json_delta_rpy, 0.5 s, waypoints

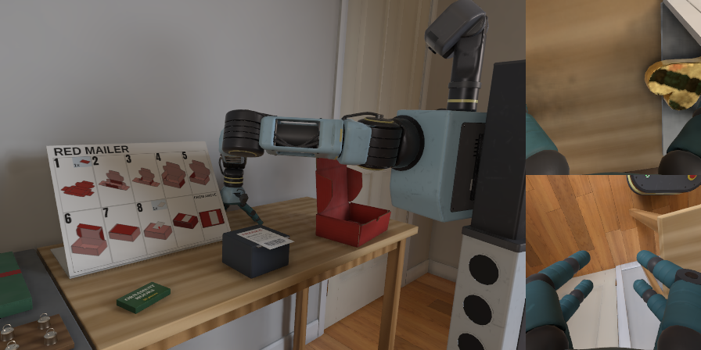R 340 -311 141, 0 1 -100, 0 100 1, 48, tips 19 -32 131, 19 32 131, -19 31 131, -19 -32 131. L 502 381 1, 1 3 -100, -3 100 3, 112, tips 18 94 113, 19 -94 113, -19 -95 113, -19 94 113. Base. Camera -484 778 361, 88 -45 -18, -45 -89 4

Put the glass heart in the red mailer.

{"right": {"position": {"x": 0.3, "y": 0.5, "z": 0.0}, "rotation": {"roll": -0.1, "pitch": 0.2, "yaw": -0.8}, "thumb": {"thumb_x": 0.0, "thumb_y": 0.2, "thumb_z": -0.5}, "index": {"index_x": 0.0, "index_y": 0.7, "index_z": -0.1}, "middle": {"middle_x": 0.0, "middle_y": 0.3, "middle_z": 0.0}, "ring": {"ring_x": 0.0, "ring_y": -0.5, "ring_z": -0.1}}, "left": {"position": {"x": -11.6, "y": -31.6, "z": -0.1}, "rotation": {"roll": 0.6, "pitch": 0.2, "yaw": -0.4}, "thumb": {"thumb_x": 0.0, "thumb_y": 0.0, "thumb_z": 0.1}, "index": {"index_x": 0.0, "index_y": -0.7, "index_z": -0.7}, "middle": {"middle_x": 0.0, "middle_y": 0.8, "middle_z": -0.3}, "ring": {"ring_x": 0.0, "ring_y": 0.3, "ring_z": -0.3}}, "base": {"forward": 0.0, "left": -0.1, "turn_left": 0.0}}
